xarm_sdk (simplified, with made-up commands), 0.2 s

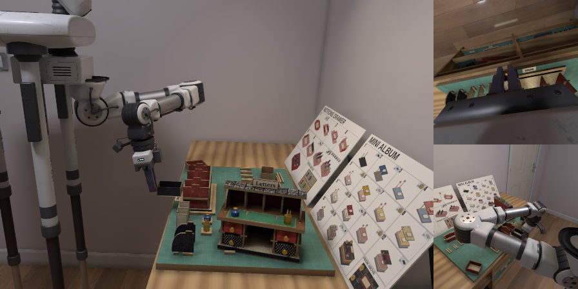R 452 -257 83, 19 -3 -98, 18 98 0, 9. Base. Camera 480 -1208 506, 16 94 -29, 99 -16 3
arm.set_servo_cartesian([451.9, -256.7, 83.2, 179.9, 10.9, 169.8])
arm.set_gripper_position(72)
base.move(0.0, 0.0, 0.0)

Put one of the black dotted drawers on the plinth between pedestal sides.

arm.set_servo_cartesian([451.9, -256.7, 61.2, 179.9, 11.0, 170.0])
arm.set_gripper_position(1)
base.move(0.0, -0.1, 0.0)
